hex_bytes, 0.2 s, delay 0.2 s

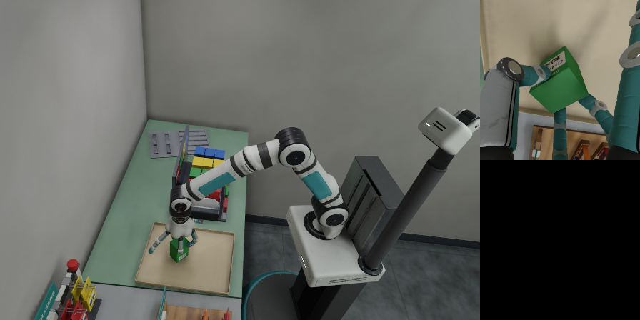R -84 1130 792, 0 100 0, 71 0 -70, 49, tips 0 -32 146, 108 -35 134, 19 27 146, -19 26 146, -105 -34 135. Base. Camera 1228, 9 65 75, 99 -13 0

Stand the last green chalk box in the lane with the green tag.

9227A562580E7E9A33CBA8008008007C980C82180080080080080080083C811825800800800
